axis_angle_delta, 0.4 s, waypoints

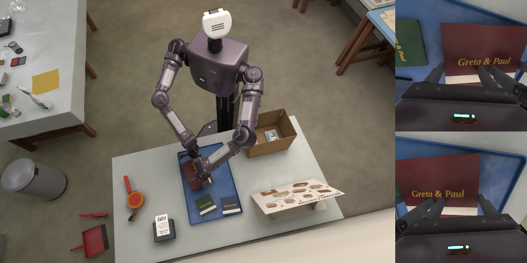R 472 59 61, 13 6 -99, -54 -83 -12, 82. L 543 158 64, -2 -13 -99, -63 -77 12, 82. Base. Camera 801 447 1492, -34 -31 -89, -52 85 -10

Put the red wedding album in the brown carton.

right position: -0.7 -0.9 8.5; rotation: 0.27 -0.10 0.96 7.0; gripper: 7.9
left position: -2.8 -2.2 8.2; rotation: -0.26 0.15 0.96 5.6; gripper: 7.9
base: 0.0 0.0 0.0
